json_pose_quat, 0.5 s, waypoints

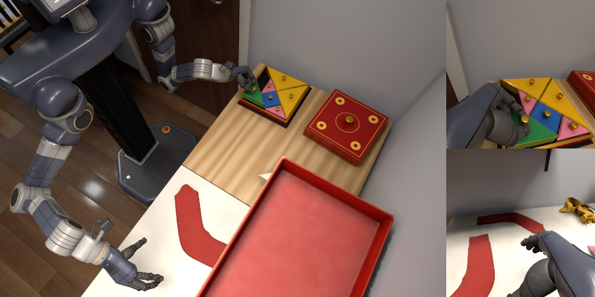R 500 -422 930, 28 50 -82, 87 -50 0, 96, tips 15 -12 123, 21 106 124, 4 106 125, -13 107 122, -28 104 102. L 434 301 862, 70 2 -71, 5 -100 3, 3, tips 15 -34 124, 16 -58 126, 7 -45 67, -10 -42 60, -21 -40 54. Base. Camera 744 -362 1806, -26 35 -90, 85 53 -4
{"right": {"position": [0.500, -0.422, 0.930], "rotation": [0.151, -0.827, -0.476, -0.259], "gripper": 0.096, "thumb": [0.015, -0.012, 0.123], "index": [0.021, 0.106, 0.124], "middle": [0.004, 0.106, 0.125], "ring": [-0.013, 0.107, 0.122], "little": [-0.028, 0.104, 0.102]}, "left": {"position": [0.434, 0.301, 0.862], "rotation": [0.002, 0.924, 0.029, 0.380], "gripper": 0.003, "thumb": [0.015, -0.034, 0.124], "index": [0.016, -0.058, 0.126], "middle": [0.007, -0.045, 0.067], "ring": [-0.010, -0.042, 0.060], "little": [-0.021, -0.040, 0.054]}, "base": [0.000, 0.000, 0.000]}

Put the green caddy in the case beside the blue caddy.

{"right": {"rotation": [0.151, -0.826, -0.476, -0.260]}, "left": {"position": [0.433, 0.299, 0.838], "gripper": 0.000, "thumb": [0.016, -0.040, 0.123], "index": [0.017, -0.053, 0.124], "middle": [0.007, -0.044, 0.067]}}
